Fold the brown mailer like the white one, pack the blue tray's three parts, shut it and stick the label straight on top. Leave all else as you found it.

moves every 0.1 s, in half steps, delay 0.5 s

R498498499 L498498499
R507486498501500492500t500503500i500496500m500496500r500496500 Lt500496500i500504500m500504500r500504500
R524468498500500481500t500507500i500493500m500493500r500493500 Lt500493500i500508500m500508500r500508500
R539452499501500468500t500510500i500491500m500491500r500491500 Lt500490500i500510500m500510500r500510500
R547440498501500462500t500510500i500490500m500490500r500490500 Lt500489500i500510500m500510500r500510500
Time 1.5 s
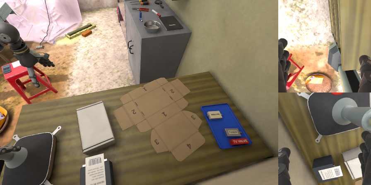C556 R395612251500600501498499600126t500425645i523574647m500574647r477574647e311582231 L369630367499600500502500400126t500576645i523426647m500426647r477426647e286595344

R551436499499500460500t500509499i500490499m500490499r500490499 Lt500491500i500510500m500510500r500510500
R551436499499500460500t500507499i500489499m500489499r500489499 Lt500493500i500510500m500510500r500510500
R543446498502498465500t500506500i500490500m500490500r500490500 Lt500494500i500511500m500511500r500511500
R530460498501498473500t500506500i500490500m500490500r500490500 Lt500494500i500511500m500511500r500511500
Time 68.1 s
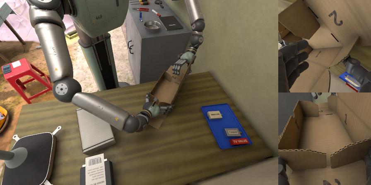C556 R533660345556534576581499441126t500424643i523584639m500583640r477582643e430601321 L570652390463564433585553504061t500540644i523462647m500462646r477462646e575564500

L503498442
L510496461t500497500
Rm500495502r500481507
L496500518
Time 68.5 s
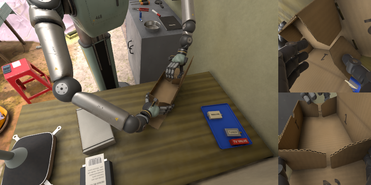C556 R533660344556534576581499441126t500424643i523584640m500583640r477582643e430601321 L558652381474566429581554521063t500542645i523462647m500462646r477462646e575566500

L487502544
L490502564t500501500
L501500575
L510500567t500502500
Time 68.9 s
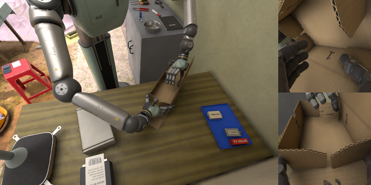C556 R533660345556534576581499441126t500425644i523585639m500585639r477583642e430601321 L559652370475566429580555523059t500538645i523462647m500462646r477462646e578568489

R496510501 L512500549
Rt500519506i500491505m500494503r500479508 L508500524
L502500507
hold
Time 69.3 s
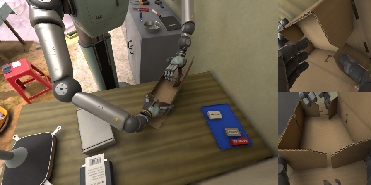C556 R533660345556534576581499441126t500425644i523585639m500585639r477583642e430601321 L557652381475566429580555523058t500538645i523462647m500462646r477462646e576567496

hold
hold
hold
hold
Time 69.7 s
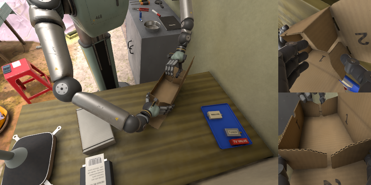C556 R533660345556534576581499441126t500425644i523585639m500585639r477583642e430601321 L560652389475566429580555523059t500539645i523462647m500462646r477462646e573565506

L498498499
hold
L498498499
hold
L498498499
L503498510502496505500t500497500i500503500m500503500r500503500
R496512501t500518506i500490505m500493503 L520498534510488520500i500501500m500501500r500501500
L538500562516480533500t500490499i500505500m500505500r500505500
R496514501 L550500581521474543500t500498500i500502500m500502500r500502500
L552502588524474547500t500495499i500503500m500503500r500503500
L554506589522476546500t500502500i500501500m500501500r500501500
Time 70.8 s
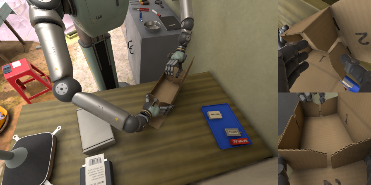C556 R533660345556534576581499441126t500425644i523585639m500584639r477583642e430601321 L559652390475566429580555523060t500539645i523462647m500462646r477462646e573565506

R495516502t500522507i500492503m500496502r500482507 L549516579516480538500
L539532565508488526500
L526544545498496516500
L514550522492498510500
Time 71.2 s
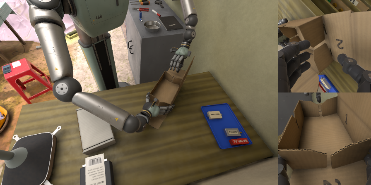C556 R533660345556534576581499441126t500424644i523585639m500584639r477583642e430601321 L568652404468567433558570542051t500534645i523466647m500465646r477466647e570563513

L498544499490500505500e513518475
L483528475490500503500
L477506462495500502500
L475484462497500501500
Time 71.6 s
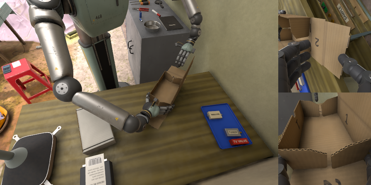C556 R533660345556534576581499441126t500425644i523585639m500585639r477583642e430601321 L578657420460564434533577554051t500535645i523466647m500466646r477466647e567562517

L480458466
L488434474497500501500
L489420477500500500500
L485418469505500498500
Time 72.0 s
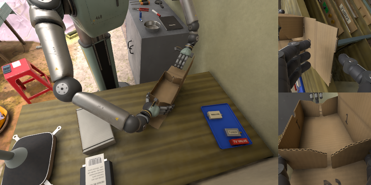C556 R533660345556534576581499441126t500425644i523585639m500585639r477583642e430601321 L577665418457557430530582549052t500535645i523466647m500466646r477466647e570566512

L480422461508500494500
L473430450511500493500
L468438440513500492500
L464450432513502492500
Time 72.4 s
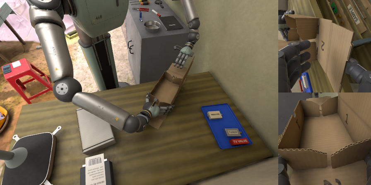C556 R533660345556534576581499441126t500425644i523585638m500585639r477583642e430601321 L573655412456556429529583548052t500536645i523466647m500466646r477466647e569565513

L462462427513502492500t500498500e529490442
L459476424511500493500e530486432
L456484427508500494500
L466492446506500496500t500497500
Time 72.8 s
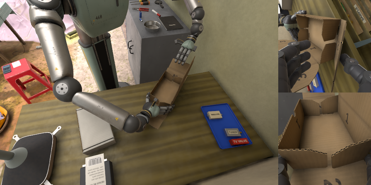C556 R533660345556534576581499441126t500426644i523585638m500585639r477584642e430602321 L568638401460564434533577555053t500537645i523466647m500466646r477466647e569560514

L480496466503500497500
L489498483t500496500
Lt500495500
L498498499500500500500
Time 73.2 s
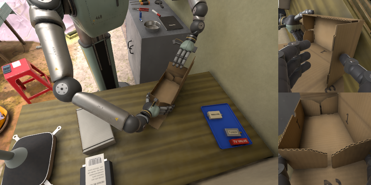C556 R533660344556534576580499441126t500426644i523586638m500585639r477584641e430602321 L560632387463571440536571560054t500537645i523466647m500466646r477466647e574558504

hold
Lt500495499
R498500499500500500500
Lt500494499
